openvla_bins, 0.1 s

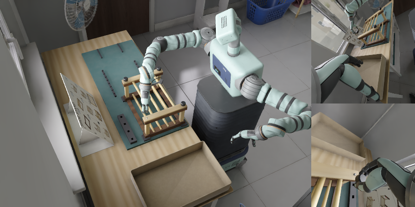R -49 29 1619, 0 63 77, -15 76 -63, 20, tips 13 22 104, 18 55 105, 3 55 105. L 414 185 1432, -2 64 77, 97 21 -15, 81, tips 13 10 103, 18 -89 104, 3 -90 105. Base. Camera 1489, 1 -64 -76

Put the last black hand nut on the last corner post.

129 137 130 128 126 125 17 128 128 128 128 128 128 128 128 128 128 128 128 128 128 128 255 128 128 128 128 128 128 128 128 128 128 128 128
